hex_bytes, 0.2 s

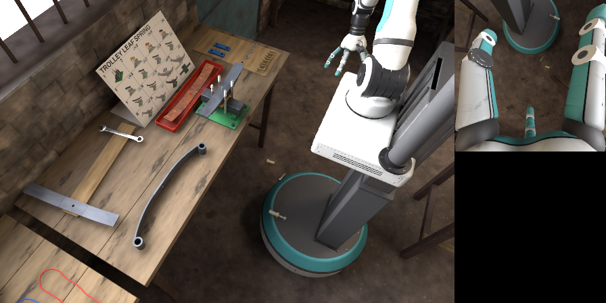R 526 955 1030, -1 93 -36, -53 30 79, 158, tips 0 -90 147, 109 -36 132, 53 73 146, -53 72 147, -111 -36 130. Base. Camera 1923, 0 85 53, 100 0 0

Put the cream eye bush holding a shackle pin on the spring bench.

88785F8587ED7DF78D09A80085A8008008008007CF7B38058377B0802800800800800800800
